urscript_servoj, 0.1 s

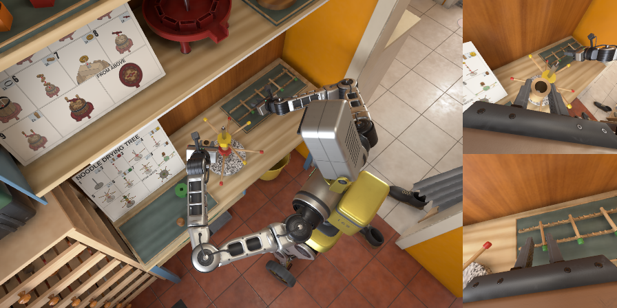R joints 56 54 -77 106 17 -63 -101, 556 -271 129, 75 -14 -64, -18 -98 0, 26. L joints 98 60 -88 108 -74 48 -11, 505 135 351, 42 -64 -64, -84 -54 0, 33. Torso joints 488. Base. Camera 41 527 1471, 29 -33 -90, -78 -62 -2
servoj([0.9700, 0.9456, -1.3485, 1.8518, 0.2960, -1.0937, -1.7683]) # right
rq_move(196) # right
servoj([1.7189, 1.0443, -1.5440, 1.8829, -1.2972, 0.8338, -0.2002]) # left
rq_move(180) # left
set_torso([0.488])
set_base([0.000, 0.000, 0.0000])

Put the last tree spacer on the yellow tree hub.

servoj([0.9666, 0.9435, -1.3499, 1.8494, 0.2909, -1.0917, -1.7653]) # right
servoj([1.7051, 0.9732, -1.5286, 1.8577, -1.2045, 0.8442, -0.3242]) # left
rq_move(203) # left
set_torso([0.490])
set_base([0.000, 0.000, 0.0003])
